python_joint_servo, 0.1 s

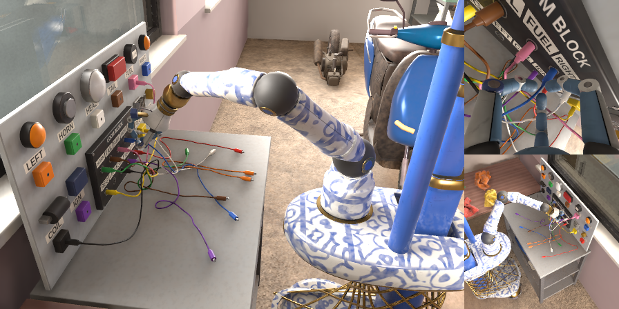R joints -39 47 -73 95 82 48 11, 691 -62 144, 64 0 -77, 25 -95 21, 15, tips 0 -16 132, 13 8 133, -14 8 132. Torso joints 420. Base. Camera 264 972 742, 11 -85 -51, -99 -13 1
arm.servo_j([-0.689, 0.816, -1.270, 1.662, 1.431, 0.835, 0.183])
arm.gripper.move(0.015)
arm.move_thumb(0.000, -0.016, 0.132)
arm.move_index(0.013, 0.008, 0.133)
arm.move_middle(-0.014, 0.008, 0.132)
torso.move(0.420)
base.move(0.000, 0.000, 0.000)

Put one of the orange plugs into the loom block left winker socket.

arm.servo_j([-0.695, 0.809, -1.275, 1.669, 1.427, 0.835, 0.182])
arm.move_thumb(0.000, -0.015, 0.133)
arm.move_index(0.013, 0.008, 0.132)
arm.move_middle(-0.013, 0.008, 0.132)
